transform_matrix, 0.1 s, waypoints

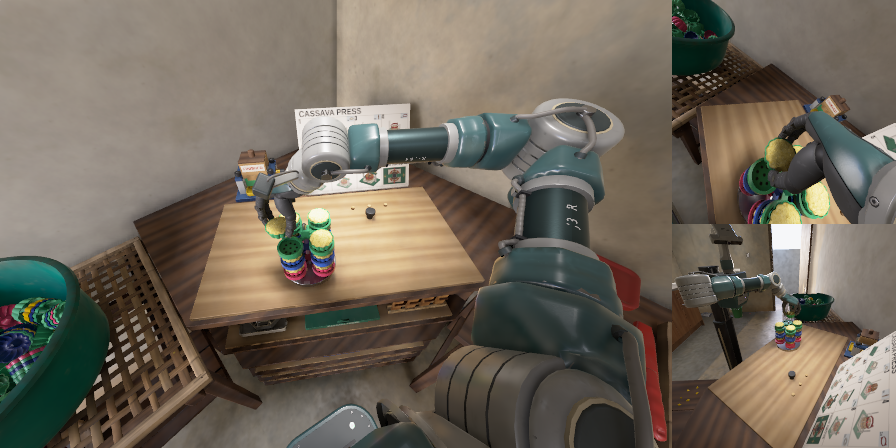R 478 -89 200, -5 13 -99, 91 41 1, 47, tips 15 15 124, 24 77 125, 6 77 126, -10 42 56, -22 42 51. Base. Head -28 46. Camera 124 -42 554, 61 -32 -72, -47 -88 0
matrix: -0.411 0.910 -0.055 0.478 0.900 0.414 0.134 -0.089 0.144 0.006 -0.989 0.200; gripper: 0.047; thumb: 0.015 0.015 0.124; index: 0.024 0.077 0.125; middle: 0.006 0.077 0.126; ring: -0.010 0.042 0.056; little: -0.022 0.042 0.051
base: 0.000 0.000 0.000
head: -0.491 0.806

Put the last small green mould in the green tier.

matrix: -0.415 0.908 -0.063 0.459 0.898 0.420 0.131 -0.100 0.146 -0.003 -0.989 0.185; gripper: 0.033; thumb: 0.016 0.030 0.122; index: 0.023 0.069 0.124; middle: 0.006 0.069 0.123; ring: -0.010 0.041 0.058; little: -0.021 0.040 0.053
base: 0.000 0.000 -0.001
head: -0.490 0.806
